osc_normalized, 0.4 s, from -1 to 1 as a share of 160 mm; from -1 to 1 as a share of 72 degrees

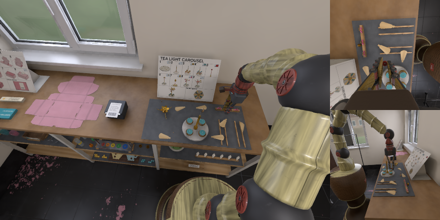R 537 -159 171, 1 -1 -100, -100 8 -1, 13. Base. Camera 49 191 865, 57 1 -82, 2 -100 0

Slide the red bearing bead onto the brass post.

[-0.118, 0.462, 0.475, 0.000, 0.000, 0.000, 1.00, 0.000, 0.000, 0.000]
